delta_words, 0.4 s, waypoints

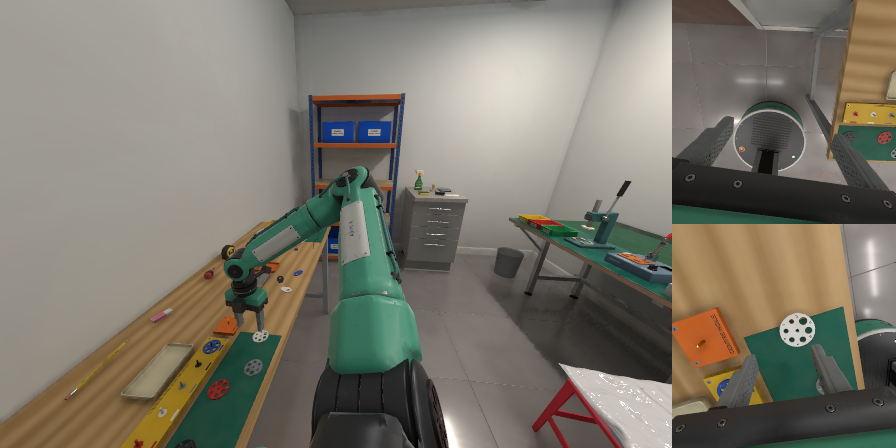R -261 524 538, -1 100 -1, 97 0 -25, 61. L -504 270 49, 0 100 0, 25 0 97, 110. Camera 584, 0 34 94, 100 0 0

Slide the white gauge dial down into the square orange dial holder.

R right 21 down 13 away 7 tipaway 0 L right 0 tipaway 0
